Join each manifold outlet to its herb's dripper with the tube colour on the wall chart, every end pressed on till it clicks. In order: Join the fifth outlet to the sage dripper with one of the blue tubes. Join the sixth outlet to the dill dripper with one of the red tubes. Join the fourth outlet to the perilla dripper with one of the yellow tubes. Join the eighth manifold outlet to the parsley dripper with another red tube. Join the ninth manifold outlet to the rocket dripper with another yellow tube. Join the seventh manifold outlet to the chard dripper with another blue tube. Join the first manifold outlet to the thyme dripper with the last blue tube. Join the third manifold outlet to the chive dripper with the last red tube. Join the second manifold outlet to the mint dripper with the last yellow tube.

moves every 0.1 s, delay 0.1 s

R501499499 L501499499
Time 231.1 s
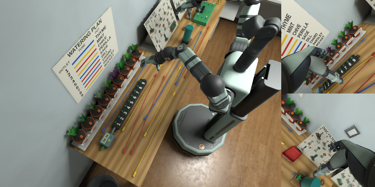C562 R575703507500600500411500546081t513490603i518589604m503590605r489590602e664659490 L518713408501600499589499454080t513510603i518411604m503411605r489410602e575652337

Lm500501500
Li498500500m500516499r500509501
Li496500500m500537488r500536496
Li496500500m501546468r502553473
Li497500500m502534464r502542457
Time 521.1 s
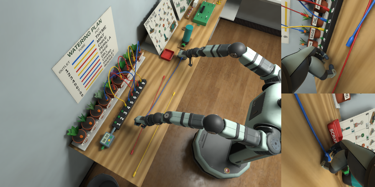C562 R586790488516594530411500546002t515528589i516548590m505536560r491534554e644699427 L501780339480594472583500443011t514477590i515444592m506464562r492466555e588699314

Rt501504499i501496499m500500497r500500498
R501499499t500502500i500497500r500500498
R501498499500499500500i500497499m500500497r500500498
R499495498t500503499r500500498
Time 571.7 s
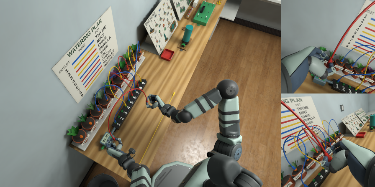C562 R509729358406534507507500600002t515528590i516548592m505538553r491536547e603676348 L468729305491534594600500509002t516472591i516453592m505462553r492464547e505657228

Lt499497498
hold
hold
hold
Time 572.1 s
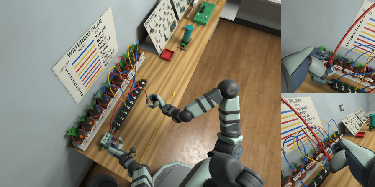C562 R511729359406534507507500600002t515528590i516548592m505538553r491536547e602676347 L469729306491534594600500509002t515473590i516453592m505462553r492464547e504657227

hold
hold
hold
hold
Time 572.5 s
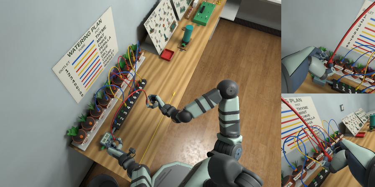C562 R510729358406534507507500600002t515528590i516548592m505538553r491536547e602676347 L468729306491534594600500510002t515473590i516453592m505462553r492464547e504657227

hold
hold
hold
R498506498500501500500t501504498r500500501 L494502500500498500500t501495499i501505497
R495514498500503501500t501506497i501494496 L487504500500495500500t501494498i501507496
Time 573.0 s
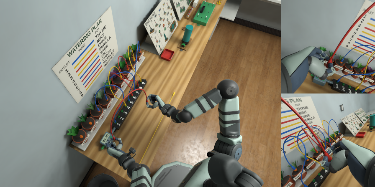C562 R510729358406534507507500600002t515528590i516548592m505538553r491536547e602676347 L468729306491534594600500509002t515473590i516453592m505462553r492464547e504657227

R490525498500506501500 L477508501500491500500t501493498
R486533497500508501500t501507498i501493497r500500499e432505479 L468511502500488500500i501508496
R482541496501509501500t501508497i501492496e416510463 L460513502500486501500
R480544496501510502500e414519452 L456515502501484501500
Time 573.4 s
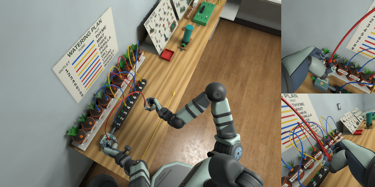C562 R507739358407533513514501599002t515528590i516547591m505538553r491536548e584677342 L459732306480534592598500521002t515472590i515453592m505462553r492464547e503659235

R479542498501508503500t501509496i502490494e432531462 L456516505501485500500t501493497
R478538502501506502500t501511495i502489493e456538482 L461516510500487500500t501492497i502508495
R478533507500505501500t501510496i502490494e474536497 L470516517500490501500m500500499
R477529510500503501500t500507498i500493496m500500499 L478517523500494501500t501491496i502509494
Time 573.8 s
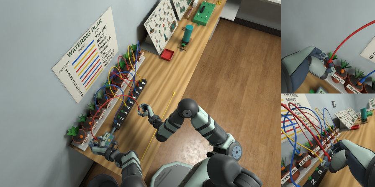C562 R497756358408530524524499597001t515528590i517547592m505538553r491536547e556688328 L440739309462533586591500540002t516472590i516453592m505462553r492464547e498668248

R477526512t501507497i499492495 L483517525t501492497
R477523511t502509496i500490494 L486516525t500493497i499508495
R481517509t503511495i502489493 L490513520t501493497
R487512506t502512494i503488492 L494509515
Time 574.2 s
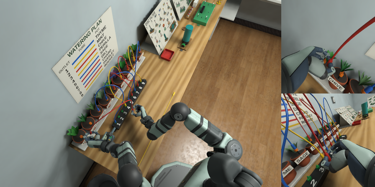C562 R487768363408529526527500596001t515529590i515547592m506538552r491536547e550699329 L431746319457533584589501545001t515472590i518453592m505462552r492464547e494678257

R495506503t502514493i503487491 L498504508
Rt501509496i502490494r500501500
Rt501506498i502493496
L501498499
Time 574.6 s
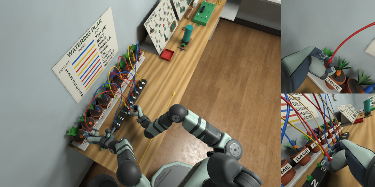C562 R483772365408530526527499596001t515529590i516547592m506538552r491536547e549703328 L429749323457533584589501545002t516472590i515453592m505462552r492464547e493682260

hold
hold
hold
R502499500
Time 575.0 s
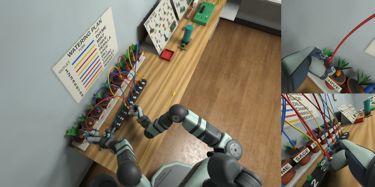C562 R483771364408530526527499596001t515528590i517547592m506538552r491537547e549702328 L429749323457533584589501545002t516472590i515453592m505462552r492464547e493682260

hold
hold
hold
hold
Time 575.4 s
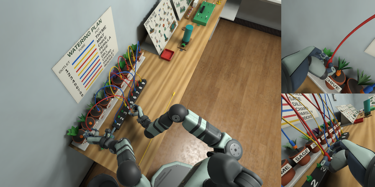C562 R483771365408530526527500596001t515528590i517547592m506538552r491537547e549702329 L429749323457533584589501545002t516472590i515453592m505462552r492464547e493682260

hold
hold
hold
hold
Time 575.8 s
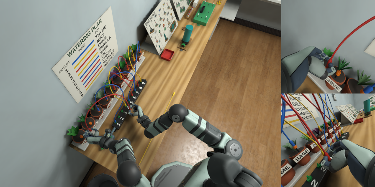C562 R483771365408530526527500596001t515528590i517547592m506538552r491537547e549702329 L429749323457533584589501545002t516472590i515453592m505462552r492464547e493682260

hold
hold
hold
L500500503
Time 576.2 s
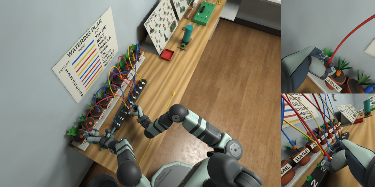C562 R483771365408530526527500596001t515528590i517547592m506538552r491537547e549702329 L429749323457533584589501545002t516472590i515453592m505462552r492464547e493682260

L498501509500500501500
L497501515499500503500
L495502520499500503500
L494501522499500503500
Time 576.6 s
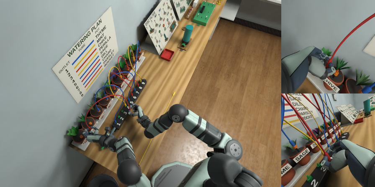C562 R483771365408530526527499596001t515528590i517547592m506538552r491537547e549702329 L428749327457533584589503545002t516472590i515453592m505462552r492464547e494684262

L495502521500500503500
L496501516500500503500
L498501511500500502500
L499499506
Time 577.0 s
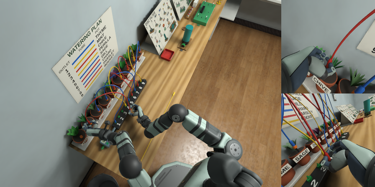C562 R483771365408530526527500596001t515528590i517547592m506538552r491537547e549702329 L426750336455532584589507545002t516472590i515453592m505462552r492464547e494691267

hold
L501499499
Rt502507497
L501499499
